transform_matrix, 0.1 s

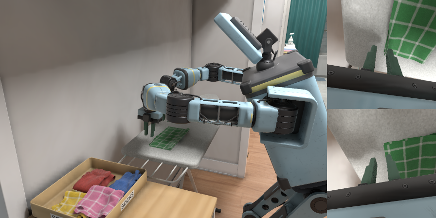R 582 -162 934, 6 0 -100, -99 12 -6, 22. L 602 53 935, 7 -1 -100, -99 12 -7, 22. Base. Camera 179 1155 1466, 29 -90 -33, -95 -30 -1
right matrix: -0.122 -0.991 0.061 0.582 -0.992 0.123 0.003 -0.162 -0.010 -0.060 -0.998 0.934; gripper: 0.022
left matrix: -0.119 -0.990 0.069 0.602 -0.993 0.119 -0.011 0.053 0.002 -0.069 -0.998 0.935; gripper: 0.022
base: 0.000 0.000 0.000

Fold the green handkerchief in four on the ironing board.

right matrix: -0.123 -0.991 0.061 0.582 -0.992 0.123 0.003 -0.162 -0.010 -0.060 -0.998 0.937
left matrix: -0.119 -0.990 0.069 0.602 -0.993 0.119 -0.010 0.053 0.002 -0.069 -0.998 0.938
